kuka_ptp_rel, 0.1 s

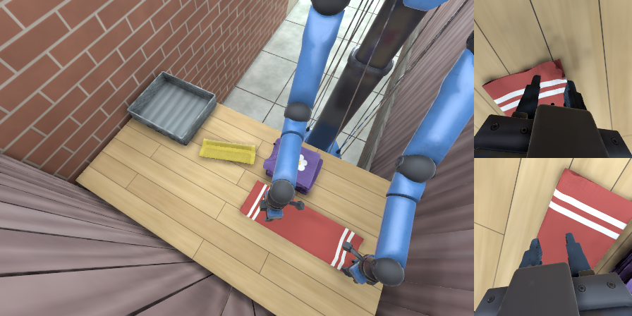R joints -14 32 69 -4 -93 70, 640 -94 94, 15 -4 -99, -83 -55 -10, 41. L joints 5 41 47 1 -87 54, 659 262 55, 1 -1 -100, 86 -51 1, 40. Torso joints 715. Base. Camera 827 -95 977, -35 -23 -91, -50 87 -3

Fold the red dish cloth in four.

R: PTP_REL {A1 -1.60, A2 -0.70, A3 1.27, A4 -0.61, A5 0.55, A6 -2.12}
L: PTP_REL {A1 0.09, A2 -0.31, A3 0.48, A4 0.09, A5 0.06, A6 -3.44}
